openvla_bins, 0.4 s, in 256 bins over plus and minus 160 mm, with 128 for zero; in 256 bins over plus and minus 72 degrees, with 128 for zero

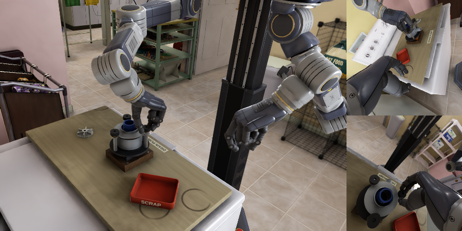R -77 33 787, -7 87 49, 74 -29 61, 18, tips 14 30 124, 24 64 125, 6 63 125, -10 43 57, -22 42 51. L 179 75 694, -7 86 50, 100 6 4, 27, tips 15 -26 124, 24 -68 125, 6 -68 125, -10 -40 66, -21 -39 59. Base. Camera 567, 7 -87 -49

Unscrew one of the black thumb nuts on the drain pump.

128 128 128 126 153 142 63 127 121 129 129 134 129 128 132 129 128 128 127 128 128 127 128 128 128 128 128 128 74 128 128 128 128 128 128 128 128 128 128 128 128 128 128 128 128 128 128
